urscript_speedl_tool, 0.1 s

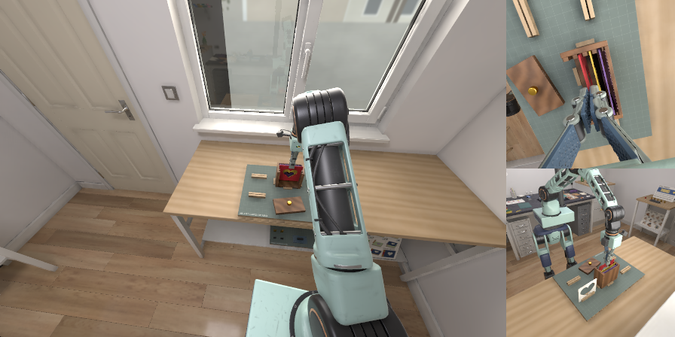R 197 597 612, 0 100 0, 10 0 99, 1. Base. Camera 767, 0 71 70, 100 0 0

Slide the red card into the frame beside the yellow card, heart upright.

speedl(in_tool([0.005, 0.000, 0.038, 0.00, 0.00, 0.00]), a=5)
rq_move(255)
set_base([0.000, 0.000, 0.00])
